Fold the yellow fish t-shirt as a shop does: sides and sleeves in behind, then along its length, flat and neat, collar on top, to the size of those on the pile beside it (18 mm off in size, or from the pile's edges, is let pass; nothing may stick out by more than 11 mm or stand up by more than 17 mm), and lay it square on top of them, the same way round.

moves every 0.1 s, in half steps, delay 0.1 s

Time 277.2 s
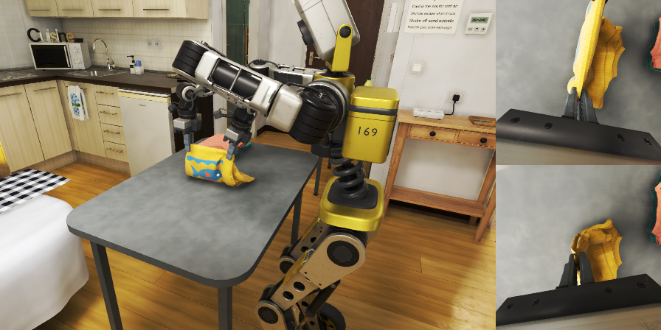C524 R447605516497600505541497591007e512537543 L486605498472595516542497591006e469517436

R483538457496498502500 L483538457498498501500e490508480
R484536459 L481536458498498501500
R483534462499500503500 L484534461
R483532462 L483532462498500501500
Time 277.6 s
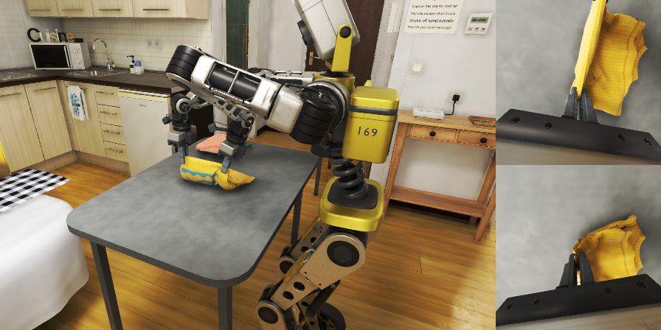C524 R443613507496600503541499591007e508543534 L482613489471595515541498591006e466520431

R484530463498500501500 L484530463
R485528465 L485528465498498501500
R485528467 L487526466
R486524469 L488526468498500501500e489522474
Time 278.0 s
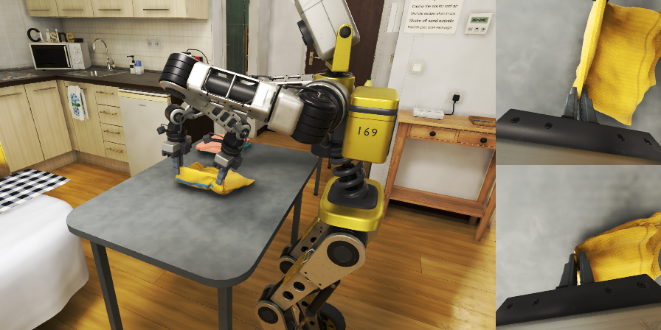C524 R439620499496600502541499591007e506548524 L478620481471595514541499591006e464523426

R487524471 L487524471e486532464
R489520474 L489520474e486538460
R494512483 L495512485
L497504495
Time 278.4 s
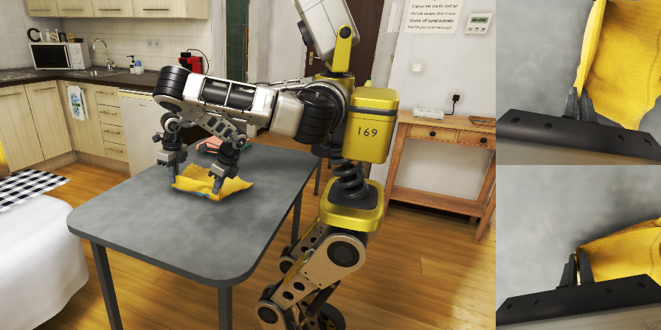C524 R437625493496600502541499591007e505552514 L476625475470595513541500591006e461530419

hold
R500500500498500501500
R500500500
hold
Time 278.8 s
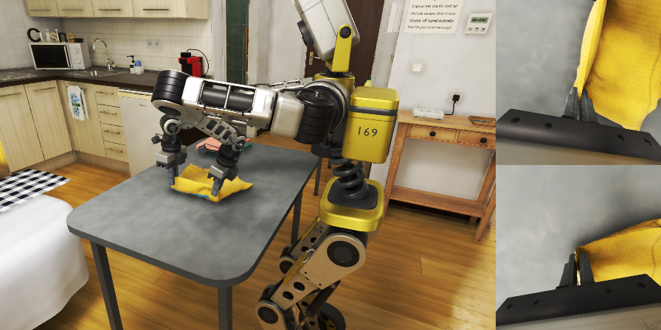C524 R437625493495600502541500591007e505552515 L476625475470595513541500591006e461530419

hold
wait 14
R497498499500500500513 L499498498500500500514
R496496497501500502533 L498496496500500500534
R496488493 L497488495
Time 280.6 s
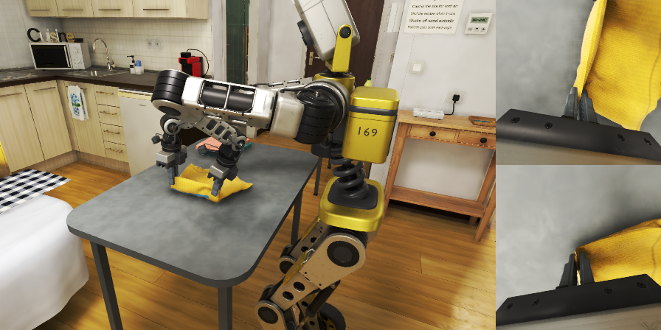C524 R436624493495600502541500591024e505552515 L476624475470595513541500591006e461529418

R497480495 L498480492500500500535
R497472495499500498500 L501474493
R496468497 L504468495497500499531
R496460500499500498500 L505462497
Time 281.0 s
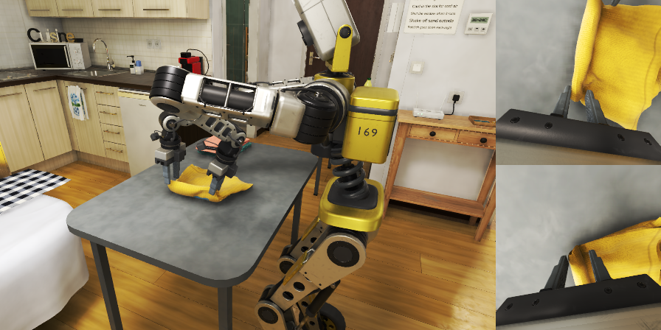C524 R436620492495600502541500591040e505549514 L476620474471595514541500591043e462525415

R496456505498500496504 L507456496498500496500
R493458504 L510458497e507466487
R495464503498500496500 L512462496498500496500e508468494
R496470509499500498500 L516472501497500495500e506478499
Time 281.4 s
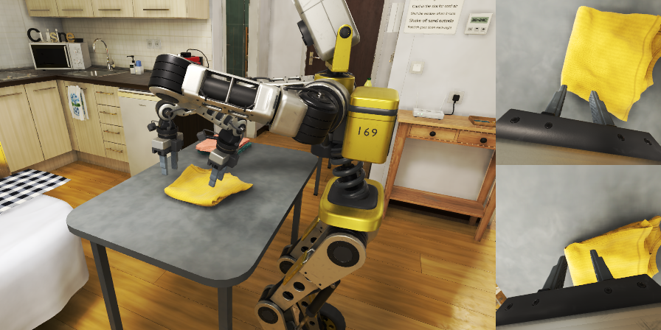C524 R435611492497600501541500591044e504545512 L477611473472595512541500591043e463519413

R498478514 L519480506497500495500
R504486525501500502500 L523484515496500493500
R507486535501502502497 L528484524496500493500
R514486545 L535488534496500493500
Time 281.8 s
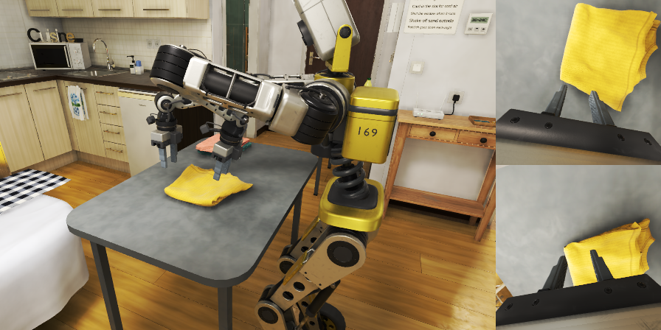C524 R435606496497600501541500591042e505542520 L482606475477597510541500591043e464516416

R520488553 L541490542497502495500
R523490562501500502500 L543490550497502495500
R526492565 L545492553498500492497e516498562
R527494567 L547494557498500492497e519500564
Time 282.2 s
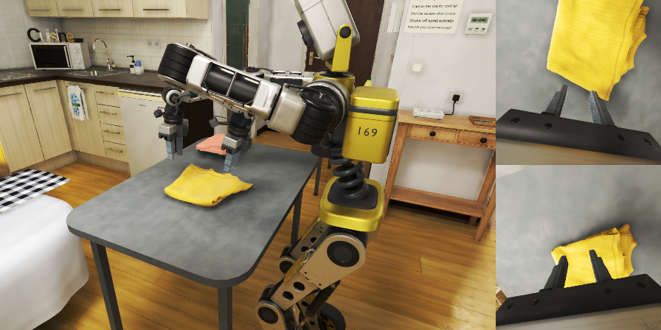C524 R439604508496600502542500591041e509538536 L491604485481598508542501591043e467516428

R528496569500502500500 L545496558e519508564
R528498564 L542498557498502496500e519514560
R527498558501500502500 L538498552497500495500e520512553
R524500551 L533500544
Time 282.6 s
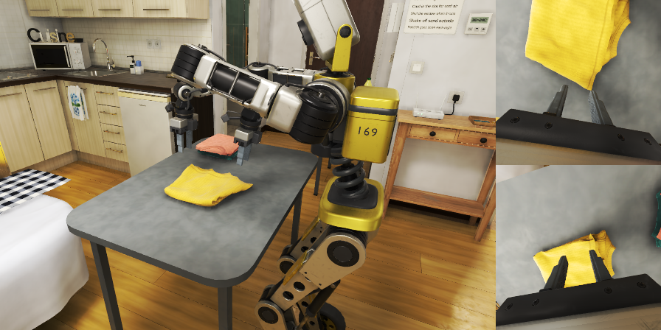C524 R445603522495600502542500591041e515536549 L501603497485599506542501591040e471519442

R519500542 L527500536501502497500
R510500524 L515500521
hold
L500500500
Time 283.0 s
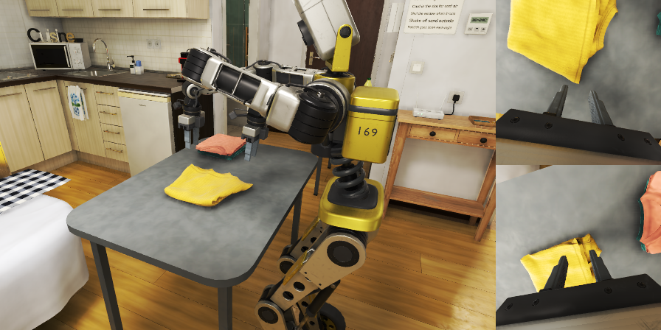C524 R449603530495600502542500591041e518536554 L506603503487599506543500590040e474520446

hold
R501500502 L498500496
R508498512 L488498486
R518498522 L480498474500498500500
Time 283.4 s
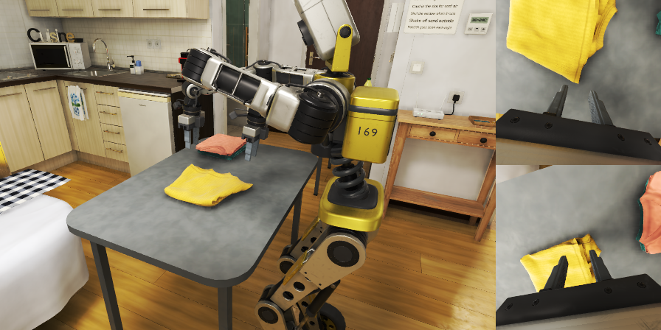C524 R449603530495600502542500591041e519536555 L505603503487599506543500590040e473520445

R523498528 L474498466
R527498531499500498500 L469498462
R531496534 L464496460
R535496534 L461496459500498500500
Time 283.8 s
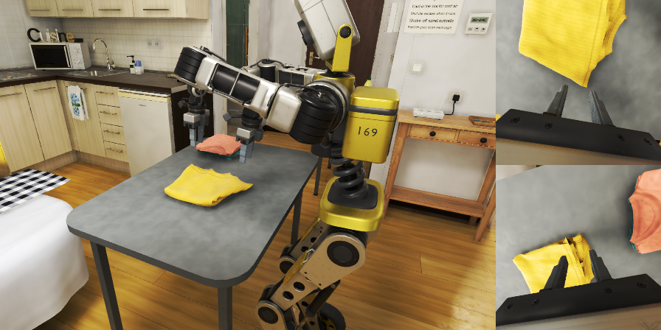C524 R454602536495600502542500591041e525535562 L499602495487599506542500591040e469518436

R540496534500498500500 L457498459
R543498532 L452498459
R546500528501498497500 L450498463499498498500
R548500525 L449500466
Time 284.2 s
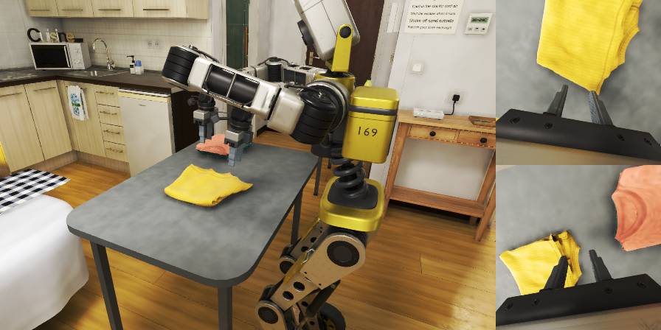C524 R463602543495600502541500591041e533534569 L489602486487599506541500591040e465518423

R550498519499498498500 L448500473500498500500
R549498513499498498500 L451500483e497496468
R548500502 L453500495498498501500
R547502492499500498500 L454500506
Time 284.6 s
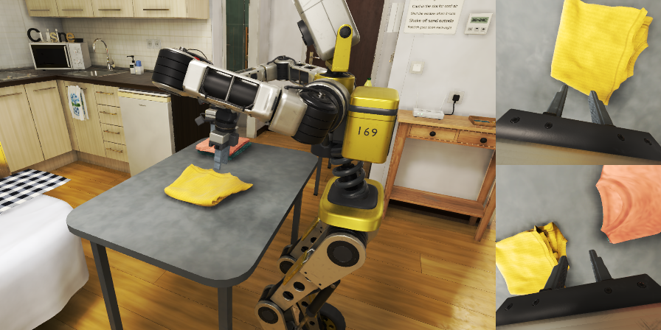C524 R474601547496600502540500592041e542533575 L478602481488599506540499592040e464518415

R556502478498500496500 L446502518502498504500
R568504465e532490515 L437504530
R581506456498500496500 L426506540503500505500
R587508451 L418508546503500505500
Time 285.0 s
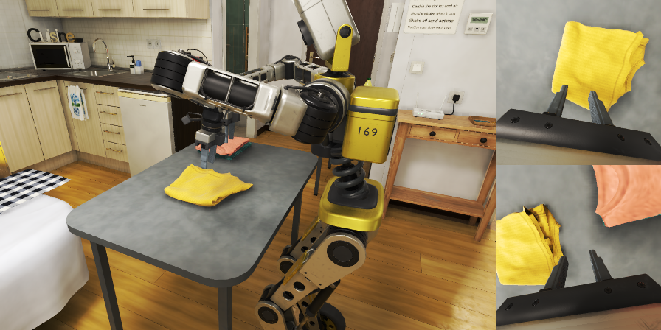C524 R487602541498600501540500592041e550532579 L465602486486599506539500592040e463521417

R587512451498500496500 L421512547503500505500
R579514453 L426512544503500505500
R562514459498500496500 L443514538501500506500
R542516463 L462514535498500505500
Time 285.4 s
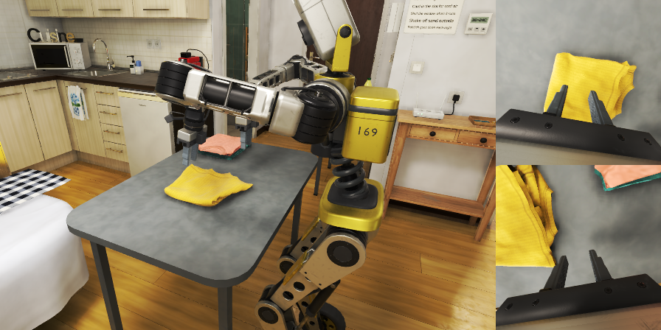C524 R505604531499600500540500592041e555533581 L449605496483598508539500592040e463527425

R519518454 L481516546497500504500
R501520441497500499500 L497518560496500505500
R489522429e434508473 L510522571496500505500
R482526426498500501500e425506462 L518522574495500503500
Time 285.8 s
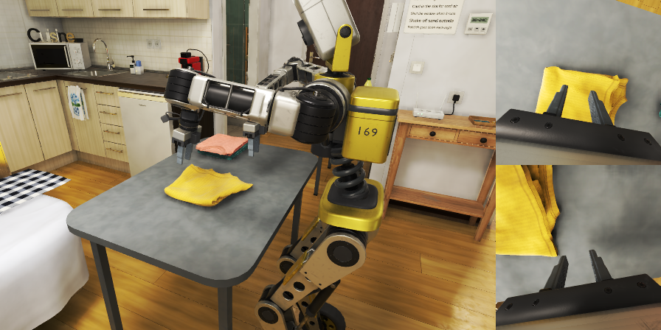C524 R508608519500600499540501592041e545536577 L446609507480598505539504592040e467532439

R480528430498500501500e431514461 L520522570495498503500
R481526440496500502500 L517522561496498505500
R485526458 L513524543496500505500
R491526473 L504524525496500502500
